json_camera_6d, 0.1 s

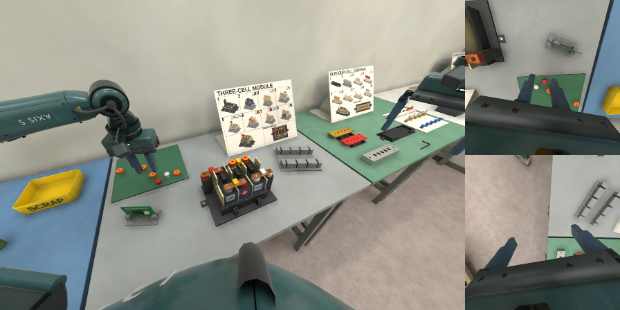R 427 -44 355, 1 76 65, -63 -51 59, 110. L -254 39 458, 0 75 66, -99 10 -11, 31. Base. Camera 497, 0 -75 -66
{"right": {"position": [0.427, -0.044, 0.355], "rotation": [-0.780, 0.412, -0.471, -0.625, -0.507, 0.594], "gripper": 0.110}, "left": {"position": [-0.254, 0.039, 0.458], "rotation": [0.148, 0.653, -0.742, -0.989, 0.099, -0.110], "gripper": 0.031}, "base": [0.000, 0.000, 0.000]}

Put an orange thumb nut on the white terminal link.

{"right": {"position": [0.427, -0.044, 0.355], "rotation": [-0.780, 0.412, -0.471, -0.625, -0.507, 0.594], "gripper": 0.110}, "left": {"position": [-0.252, 0.039, 0.474], "rotation": [0.293, 0.632, -0.718, -0.956, 0.194, -0.219], "gripper": 0.037}, "base": [0.000, 0.000, 0.000]}
